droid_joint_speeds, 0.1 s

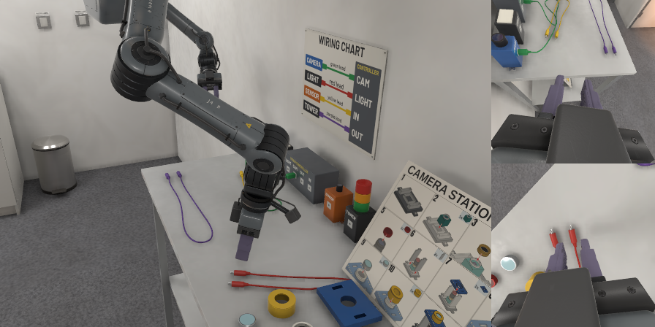R joints -40 46 22 80 -71 -28 -93, 93 -567 72, -18 12 -98, 55 84 0, 25. L joints 52 58 -95 88 -44 37 7, 334 216 182, -25 -78 -57, -95 31 0, 30. Torso joints 694. Base. Camera -268 -1335 685, 39 82 -42, 90 -44 -1

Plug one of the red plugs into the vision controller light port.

[0.15, -0.01, -0.18, -0.19, 0.08, -0.01, -0.14, 0.73, 0.00, 0.01, 0.00, 0.00, -0.01, 0.00, 0.00, 0.68, -0.001, 0.000, 0.000, 0.00]
